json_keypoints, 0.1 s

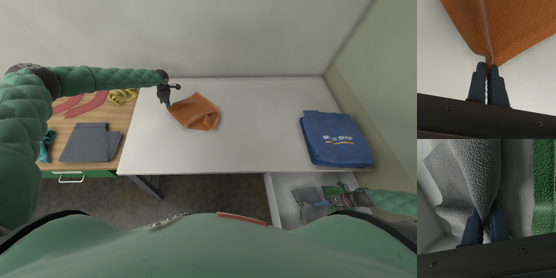R 307 -600 705, 0 61 -79, 0 -79 -61, 10. L 875 254 875, 0 0 -100, -100 0 0, 5. Base. Head 0 58. Camera 132 -5 1674, 52 0 -85, 0 -100 0
{"right": {"points": [307.2, -672.7, 800.5, 306.6, -587.6, 714.5, 306.7, -611.6, 696.1]}, "left": {"points": [874.6, 253.7, 994.6, 862.2, 253.9, 874.6, 887.2, 254.0, 874.6]}, "base": [0.0, 0.0, 0.000], "head": [0.001, 1.013]}

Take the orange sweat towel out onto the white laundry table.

{"right": {"points": [306.8, -686.6, 798.3, 306.5, -602.7, 711.5, 306.5, -623.1, 695.7]}, "left": {"points": [874.5, 253.9, 994.5, 861.6, 254.0, 874.5, 887.7, 254.0, 874.5]}, "base": [-0.1, 0.0, 0.000], "head": [0.002, 1.013]}
